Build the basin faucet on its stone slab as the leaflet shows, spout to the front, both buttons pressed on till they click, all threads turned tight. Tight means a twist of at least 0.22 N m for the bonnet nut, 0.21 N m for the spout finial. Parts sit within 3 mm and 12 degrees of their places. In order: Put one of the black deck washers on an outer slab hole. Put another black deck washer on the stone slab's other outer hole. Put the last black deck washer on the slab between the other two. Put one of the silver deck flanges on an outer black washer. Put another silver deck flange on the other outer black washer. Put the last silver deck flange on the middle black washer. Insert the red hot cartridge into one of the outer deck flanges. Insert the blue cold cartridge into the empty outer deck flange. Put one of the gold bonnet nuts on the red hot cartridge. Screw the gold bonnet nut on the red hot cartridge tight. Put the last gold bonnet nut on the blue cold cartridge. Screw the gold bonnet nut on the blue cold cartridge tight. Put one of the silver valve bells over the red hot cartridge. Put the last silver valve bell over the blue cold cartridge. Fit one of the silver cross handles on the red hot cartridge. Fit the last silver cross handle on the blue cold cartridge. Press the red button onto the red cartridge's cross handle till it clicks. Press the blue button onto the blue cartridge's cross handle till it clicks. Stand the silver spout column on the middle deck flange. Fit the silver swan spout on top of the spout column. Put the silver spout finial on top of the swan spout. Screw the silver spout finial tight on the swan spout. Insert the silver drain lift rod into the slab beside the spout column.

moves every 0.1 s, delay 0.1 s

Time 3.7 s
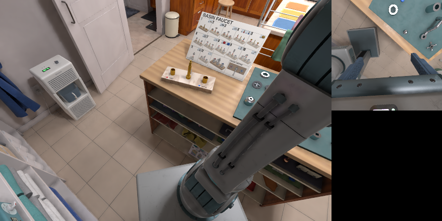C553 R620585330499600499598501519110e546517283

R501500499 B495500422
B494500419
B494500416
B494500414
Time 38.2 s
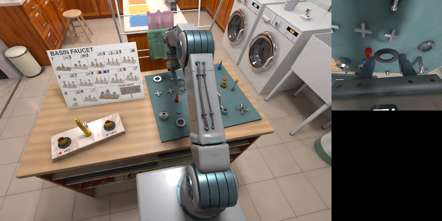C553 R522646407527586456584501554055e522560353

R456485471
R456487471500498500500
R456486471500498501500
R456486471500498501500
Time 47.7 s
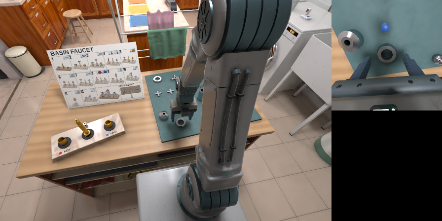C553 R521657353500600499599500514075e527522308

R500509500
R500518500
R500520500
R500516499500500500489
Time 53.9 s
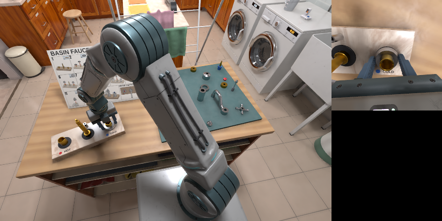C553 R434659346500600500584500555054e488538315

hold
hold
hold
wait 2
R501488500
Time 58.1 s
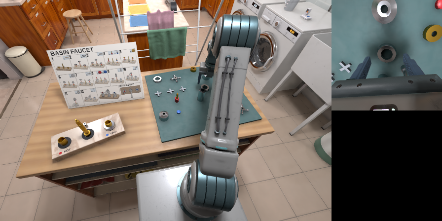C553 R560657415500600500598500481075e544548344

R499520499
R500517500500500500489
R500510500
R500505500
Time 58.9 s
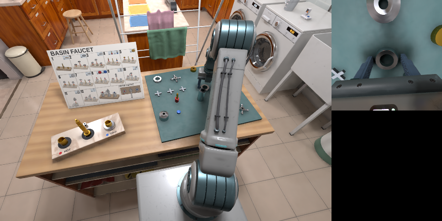C553 R560665414500600499598500481053e545552347

R500500500500500500490
R500500500500500500490
R500500500500500500490
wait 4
R500490500
R500478500
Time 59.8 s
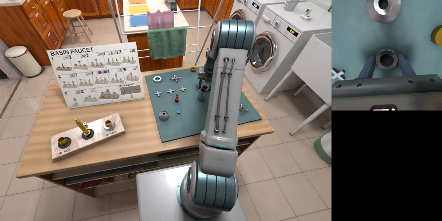C553 R560665414500600499598500481052e545552347

R498463499
R494455498500499500500
R482455493500497500500
R469463488500495500500
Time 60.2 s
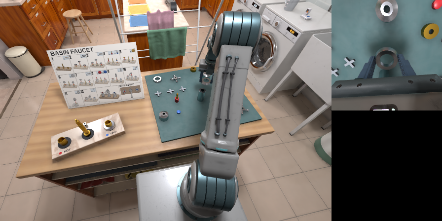C553 R558649414500600500598500482052e543546342

R457477484499493500500
R451488482499492500500
R449493481500491500500
R449493480500491500500
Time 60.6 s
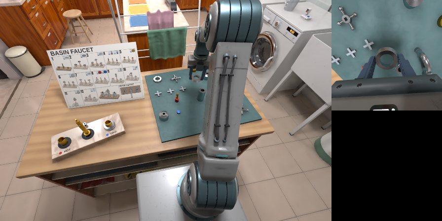C553 R540640407500600499600500492052e536537333

R448493480500491500500
R448493481499492500500
R449493481499492500500
R449493481500491501500
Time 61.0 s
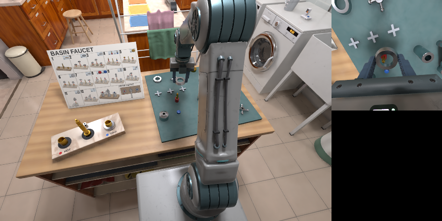C553 R518637398500600499600500505052e528532326

R449493481500491501500
R449493481500491500500
R449494480500492500500
R449493479500492500500
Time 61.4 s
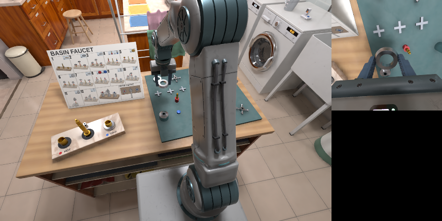C553 R496635390500600500598500518052e521529321

R450493478500491500500
R451493477500491500500
R451493476499491501500
R451493475499492501500
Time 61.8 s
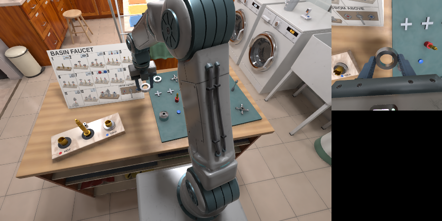C553 R475632380501600500595500531052e514528316

R452494474500492500500
R453493473500491500500
R453493472500491500500
R454493471500491500500
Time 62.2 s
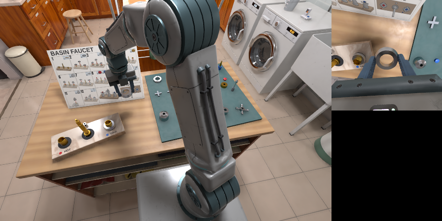C553 R454629369500600499590500543052e508528313

R454493470500491501500
R455493469500492501500
R456493469500492500500
R455494468500491500500
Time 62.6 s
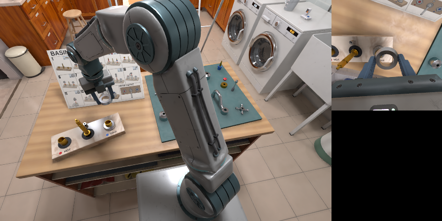C553 R435626356500600500584500554052e500529311

R455494468500491500500
R456493469500491500500
R456493469500492500500
R455493469500492501500
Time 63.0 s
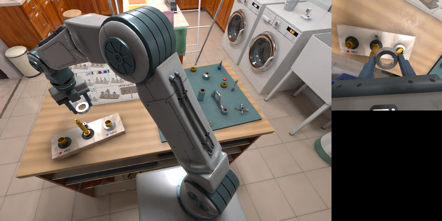C553 R416623343501600500577499564052e491532309

R455494468500491501500
R457496469500491500500
R461505473500493500500
R467515477500494500500e475521500
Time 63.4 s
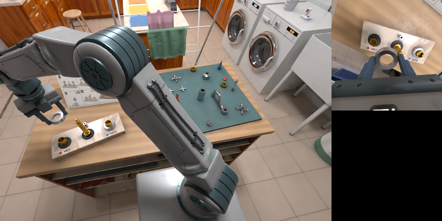C553 R397621330501600500568499573052e480539306

R478524484500496501500
R488529491500497501500
R495531496
R498530499
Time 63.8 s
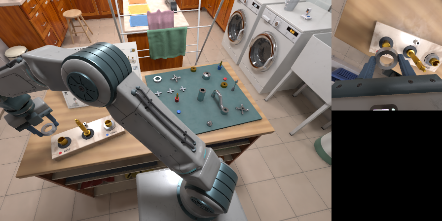C553 R389632324501600500564500577052e471546307

R500529500
R501528500
R501526501
R500522501
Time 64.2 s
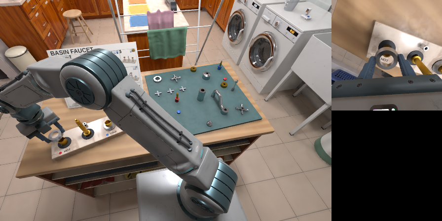C553 R389645324500600500563500577052e468550308

R500512500
hold
hold
hold
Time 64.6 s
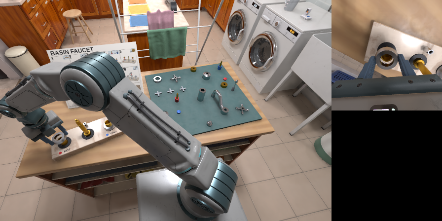C553 R389649324500600500564500577052e466552309

R500500500
R501502500
R501504500
R500505500
R500506500
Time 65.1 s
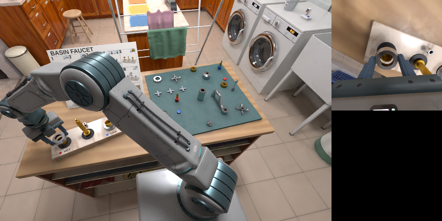C553 R389650324500600500564500577052e466552309

R500506500
R501505500
R501505500
R500505500
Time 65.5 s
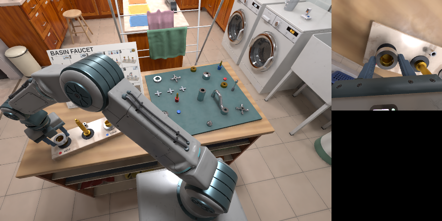C553 R389652324500600500564500577052e466553309

R500506500
R500505500
R501505499
R500505500
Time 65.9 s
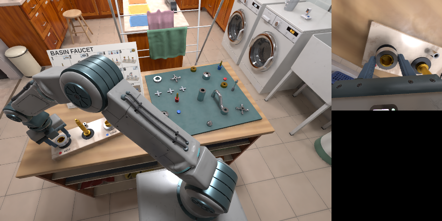C553 R389655324500600500564500577052e465554309

R500505500
R500505500
R501505500
R500505500
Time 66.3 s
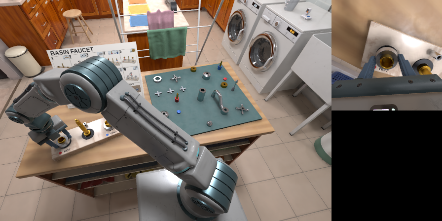C553 R389657324500600500564500577052e464555310

R500503500
R500501500
hold
hold
R500500500500500500515
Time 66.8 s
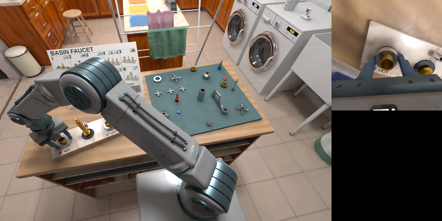C553 R389659324500600500564500577052e464556310

hold
hold
hold
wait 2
R501487500
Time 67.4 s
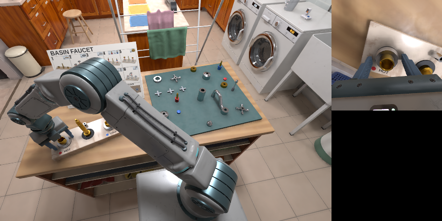C553 R389659324500600500564500577067e464556310

R501472500
R500457500
R500448500
R503444501500501500500
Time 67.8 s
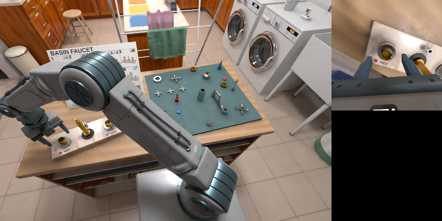C553 R389646324500600500564500577067e467552308

R509445504499503499500
R522455510498509498500
R535468517497514497500
R544483520496517497500
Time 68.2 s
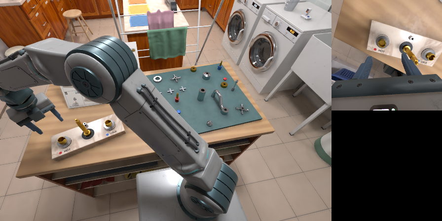C553 R395625327502600498570500571067e475543306

R547494521496518497507
R548501522496519496500
R548502522496519496500
R548501522495519497500
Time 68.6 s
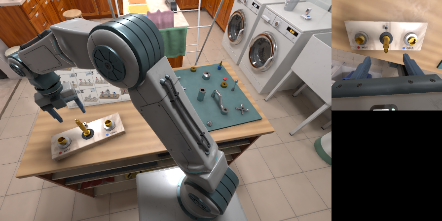C553 R415622336505600492587500550074e487535307

R548501522495519498500
R547501522495519498500
R547501522495519498500
R547501522495519499500
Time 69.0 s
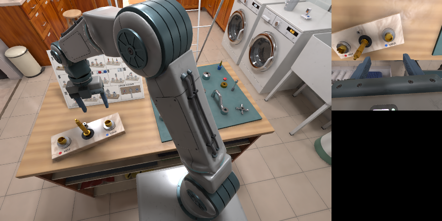C553 R435623345504599483597500523074e497530309

R547501522495518500500
R546501522495518500500
R545501522494519500500
R544501523494519500500
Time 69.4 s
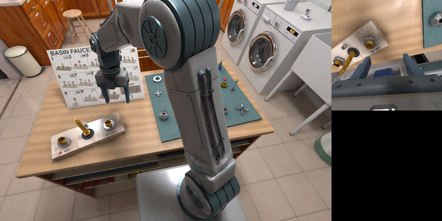C553 R455623354499597475600500496074e507527310

R543501526495519500500
R540501528495519501500
R536502531495519501500
R532502536495518501500
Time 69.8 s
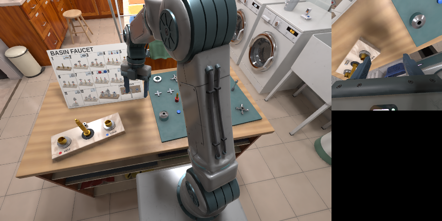C553 R472624366489595470595500467074e513527314

R528501539495518502500
R524501543496519503500
R521501547496519503500
R516501551496519503500
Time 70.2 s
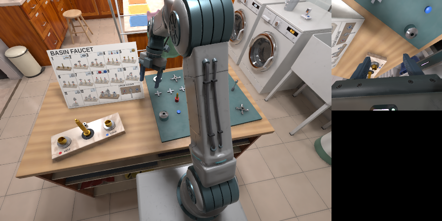C553 R483624383478592467582500443074e517531324

R511502554496519503500
R506501556497518504500
R503502557498517504500
R501503557498516504500
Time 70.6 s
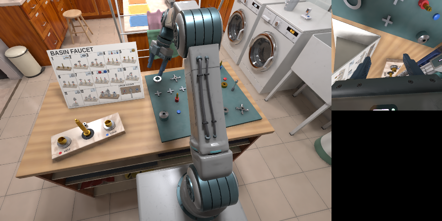C553 R487624406465589470564499423074e520543339

R499507554498515504500
R498517546499513503500
R498528536499510502500
R499534522500506502500
